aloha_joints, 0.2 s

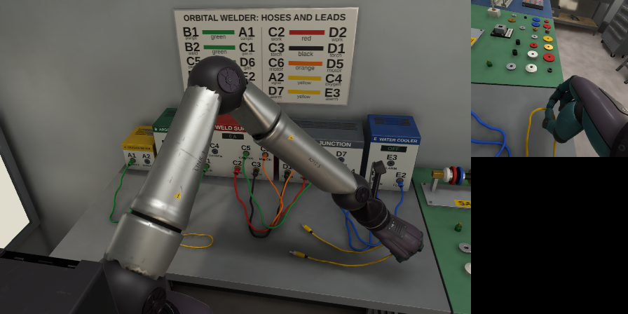R joints 19 51 -38 97 9 7 74, 438 -465 96, 39 -10 -91, -35 -94 -5, 0, tips 17 39 107, 19 51 109, 7 45 62, -10 43 56, -22 42 50. Torso joints 692. Base. Camera -269 -260 761, 83 21 -53, 21 -98 -5
[0.325, 0.892, -0.656, 1.696, 0.162, 0.115, 1.290, 0.00, 0.017, 0.039, 0.107, 0.019, 0.051, 0.109, 0.007, 0.045, 0.062, -0.010, 0.043, 0.056, -0.022, 0.042, 0.050, 0.692, 0.000, 0.000, 0.000]

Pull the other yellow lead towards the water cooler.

[0.417, 1.044, -0.618, 1.621, 0.186, 0.017, 1.297, 0.00, 0.019, 0.052, 0.099, 0.022, 0.039, 0.100, 0.007, 0.045, 0.063, -0.010, 0.043, 0.057, -0.022, 0.042, 0.050, 0.692, 0.000, 0.000, 0.000]
